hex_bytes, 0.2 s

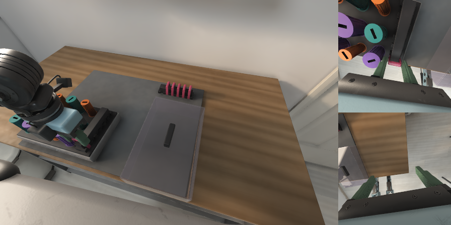R 330 141 136, 0 100 0, 98 0 -20, 110. L -256 350 178, 0 100 -1, 96 0 -27, 39. Base. Head 11 52. Camera 1225, 0 79 61, 100 0 0

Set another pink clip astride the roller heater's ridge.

80080080080080080000080080176F8008008008FF800800800800800
